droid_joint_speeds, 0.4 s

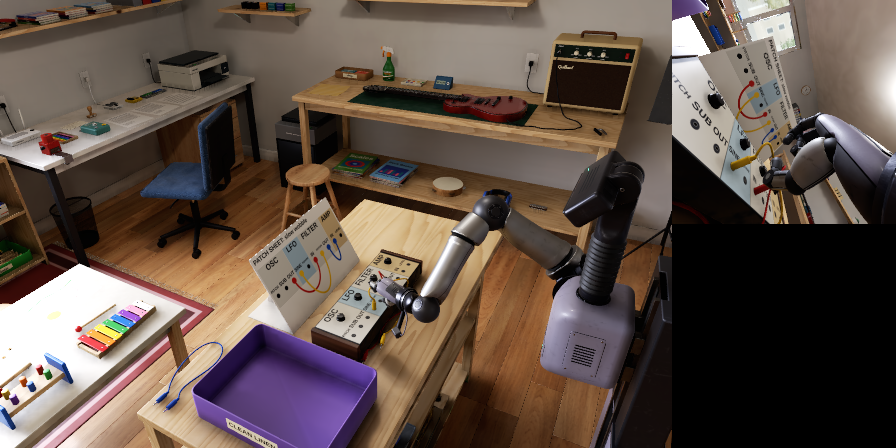R joints 125 1 44 103 54 87 -65, 570 -34 130, 46 -49 -74, 80 -15 59, 14, tips 14 21 90, 14 58 91, 5 37 62, -9 34 55. Torso joints 701. Base. Camera 143 1022 1068, 40 -76 -52, -90 -44 -4

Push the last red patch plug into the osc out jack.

[-0.15, 0.03, 0.18, -0.18, 0.24, 0.18, 0.46, 0.83, 0.000, 0.000, 0.000, 0.000, 0.000, 0.000, 0.000, 0.000, 0.000, 0.000, 0.000, 0.000, 0.000, 0.000, 0.000, 0.000]
